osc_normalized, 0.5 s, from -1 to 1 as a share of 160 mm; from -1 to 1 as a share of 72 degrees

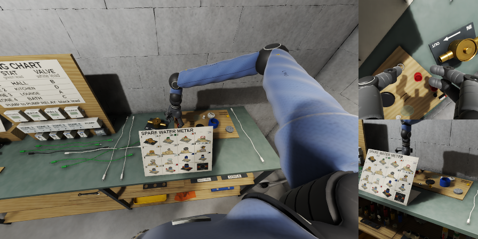R 768 -170 106, 8 4 -100, 87 48 9, 64, tips 0 -51 176, 15 35 163, -15 35 163. Base. Head -16 46. Camera 136 -28 825, 66 -19 -72, -28 -96 0

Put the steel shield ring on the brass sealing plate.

[-0.212, -0.245, -0.193, 0.006, -0.010, 0.007, 0.57, 0.000, 0.116, -0.114, 0.000, -0.037, 0.004, 0.000, -0.043, 0.004, 0.000, 0.000, 0.000, 0.000, 0.000]
